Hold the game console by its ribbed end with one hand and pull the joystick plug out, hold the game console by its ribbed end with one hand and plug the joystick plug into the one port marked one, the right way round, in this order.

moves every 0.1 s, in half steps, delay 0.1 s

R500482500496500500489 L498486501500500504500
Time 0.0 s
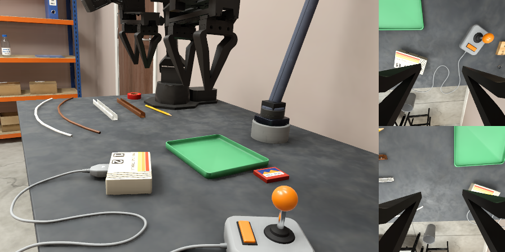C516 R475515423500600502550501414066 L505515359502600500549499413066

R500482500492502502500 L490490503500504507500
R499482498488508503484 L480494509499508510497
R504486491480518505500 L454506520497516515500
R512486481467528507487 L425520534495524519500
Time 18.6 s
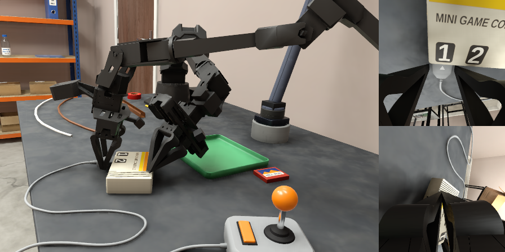C516 R488554369445563445454422457000 L462560387482598503518507402040

hold
hold
R500612535 L493466504
R498582524518504494500 L490446506502500508500
R499540510508502498500 L484422509504500511500
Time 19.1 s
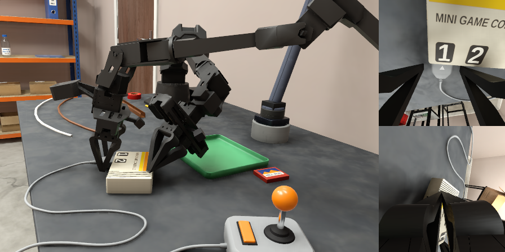C516 R488554369445563446453423457000 L462560387482598503518506402058

R506472503499500498500 L482400508
R514406501490500499532 L482386508
R526378508488500500500 L488376507
R537362516 L491372505
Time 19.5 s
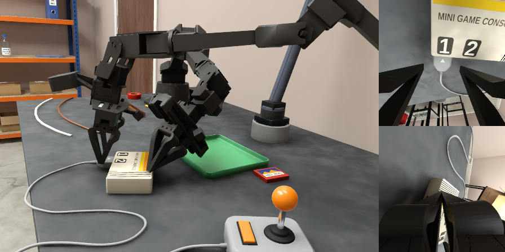C516 R488553369445564447453423457000 L462555387482598503518506402058

R545366525 L494374506
R545390534 L497378506
R537408532490498499500 L500392507
R527420526 L500408507
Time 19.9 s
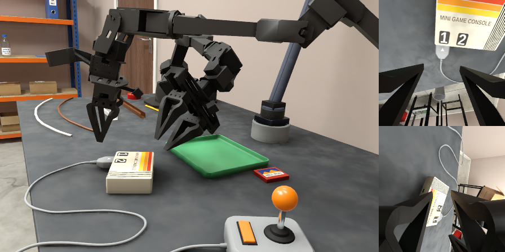C516 R494541373445563445453422458032 L462544387482598503518506402058

R515432514 L498422508
R506440506 L497432506
hold
hold
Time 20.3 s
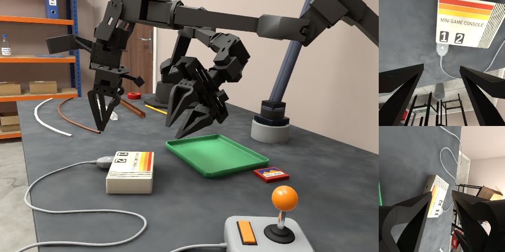C516 R498538377445562445454422458032 L462540387482598503518506402058

hold
hold
L496442505
hold
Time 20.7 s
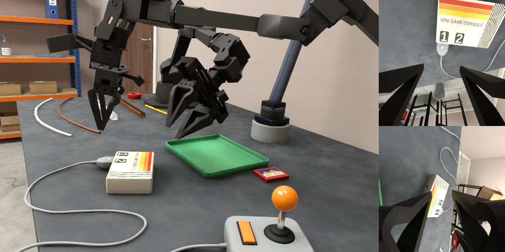C516 R498538377445563445454422458032 L462540387481598503518507402058

hold
hold
hold
hold
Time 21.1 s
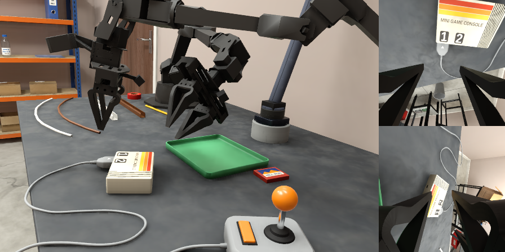C516 R498538377445563445454422458032 L462540387481598503518507402058

done
